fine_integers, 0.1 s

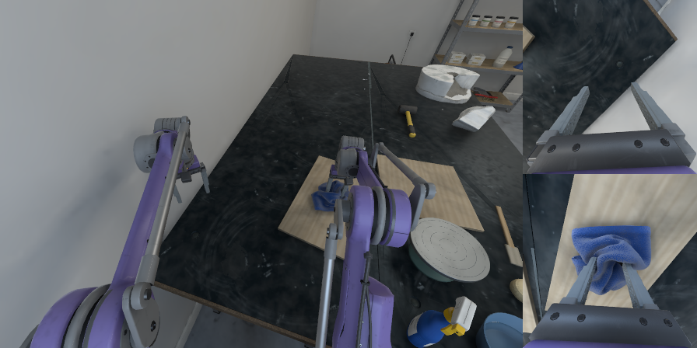R 432 -583 65, 0 0 -100, 59 80 0, 49. L 552 -58 214, 0 0 -100, 0 100 0, 80. Camera 32 -38 767, 64 -33 -70, -46 -89 0
43217,-58311,6478,9822,29812,-34,4894,55229,-5798,21395,12,-31415,-3,8000

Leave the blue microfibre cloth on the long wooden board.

43126,-58266,9678,9828,29806,-36,5285,55212,-5776,21413,12,-31417,1,8000
